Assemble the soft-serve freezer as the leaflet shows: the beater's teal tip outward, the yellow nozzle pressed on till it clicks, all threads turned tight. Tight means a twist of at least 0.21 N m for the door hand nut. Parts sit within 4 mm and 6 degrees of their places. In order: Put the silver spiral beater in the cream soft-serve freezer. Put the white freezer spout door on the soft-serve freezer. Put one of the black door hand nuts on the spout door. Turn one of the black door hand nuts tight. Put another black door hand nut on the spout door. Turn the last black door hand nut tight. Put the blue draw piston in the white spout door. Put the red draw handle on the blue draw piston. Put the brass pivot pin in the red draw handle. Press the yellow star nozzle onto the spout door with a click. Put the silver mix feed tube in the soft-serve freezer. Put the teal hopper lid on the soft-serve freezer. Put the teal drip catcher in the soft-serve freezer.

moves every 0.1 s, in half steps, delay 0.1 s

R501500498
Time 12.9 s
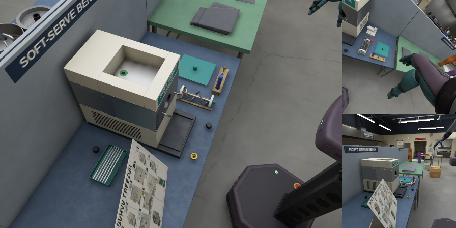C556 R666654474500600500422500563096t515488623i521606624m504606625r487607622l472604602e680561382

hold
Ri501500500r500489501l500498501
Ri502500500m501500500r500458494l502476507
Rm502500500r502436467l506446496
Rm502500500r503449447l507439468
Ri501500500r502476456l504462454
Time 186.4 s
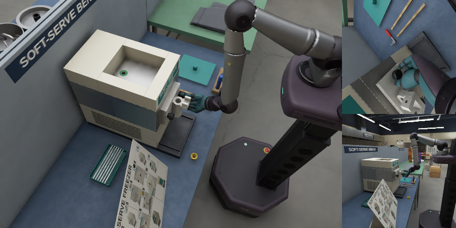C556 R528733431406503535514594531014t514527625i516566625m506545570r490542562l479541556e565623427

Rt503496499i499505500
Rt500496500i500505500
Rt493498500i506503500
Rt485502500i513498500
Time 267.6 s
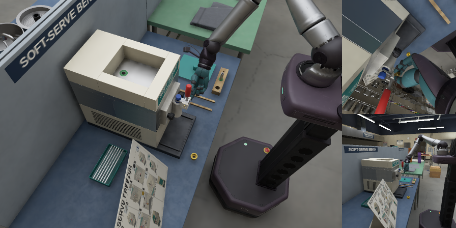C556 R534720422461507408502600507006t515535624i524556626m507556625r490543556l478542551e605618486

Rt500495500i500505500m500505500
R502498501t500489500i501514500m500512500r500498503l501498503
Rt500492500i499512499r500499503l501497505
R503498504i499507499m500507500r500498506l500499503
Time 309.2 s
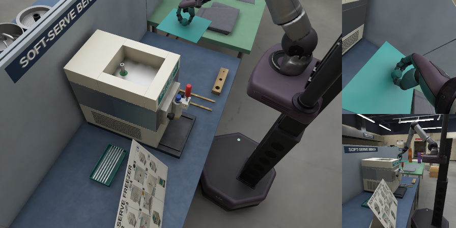C556 R529697524500600500411500545020t516529624i525564625m507563625r490542556l478542551e572583455

R455346486500504500500
R465372489500504500500
R479418492
hold
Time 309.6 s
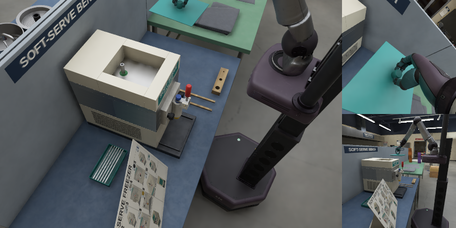C556 R521673522500600501411500546020t516529624i525564625m507563625r490542556l478542551e577576442

hold
hold
hold
hold
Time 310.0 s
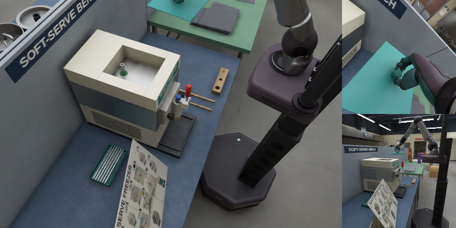C556 R520668521500600500412500547020t516529624i525564625m507563625r490542556l478542551e578575440

B499506501
B498516503
B498528505
R498496490500500500500 B497538507
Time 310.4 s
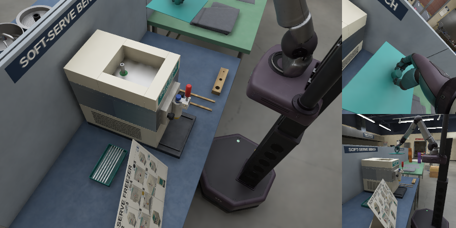C556 R518668518500600500411500546020t516529624i525564625m507563625r490542556l478542551e577575437

B495547509
B494554511
B494559512
B493563512
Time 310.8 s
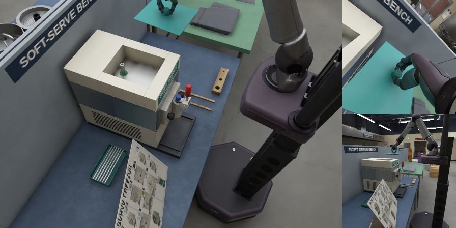C556 R505668494500600500410500544020t516529624i525564625m507563625r490542556l478542551e567575418

B493564512
B493563512
B494560512
B494556511
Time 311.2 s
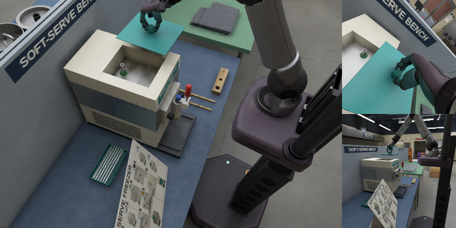C556 R490668464500600500409500540020t516529624i525564625m507563625r490542556l478542551e555575391

B495549510
B496541508
R504498504 B497531506
B498521504
